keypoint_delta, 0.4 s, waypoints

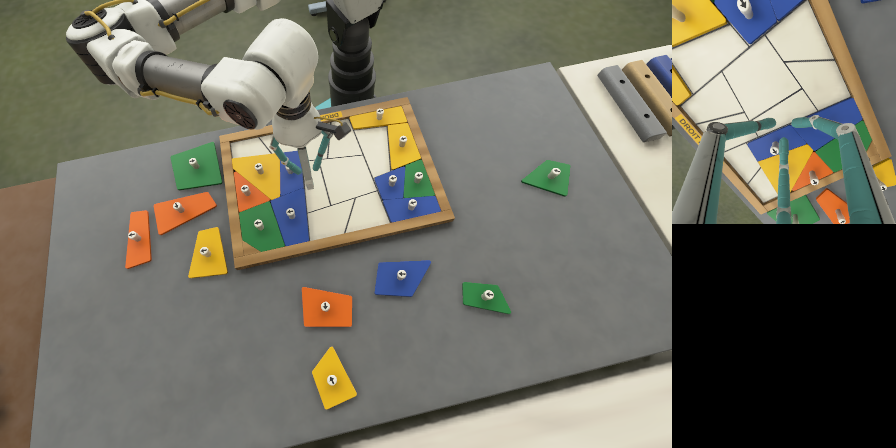R -83 635 379, 1 100 0, -75 1 -66, 28, tips 0 -21 199, 18 10 199, -18 10 199. Base. Camera 700, -3 92 38, 100 4 0

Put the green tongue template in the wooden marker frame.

R643500399504500482494500518t500500500i500500500m500500500 B500500500
